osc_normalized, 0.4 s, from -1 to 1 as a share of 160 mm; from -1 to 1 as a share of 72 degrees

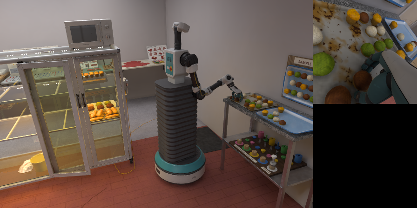R 444 -326 20, 0 0 -100, 45 -89 0, 53, tips 15 13 124, 24 81 125, 6 81 125, -10 40 66, -21 39 60. Base. Camera -1055 -1753 807, 39 84 -38, 90 -44 -5

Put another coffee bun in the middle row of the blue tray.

[-0.005, -0.004, 0.000, 0.000, 0.000, 0.000, 0.09, -0.001, 0.033, 0.000, 0.000, -0.033, 0.000, 0.000, -0.032, 0.000, 0.000, 0.000, 0.000, 0.000, 0.000, 0.000, 0.000, 0.000, 0.000]
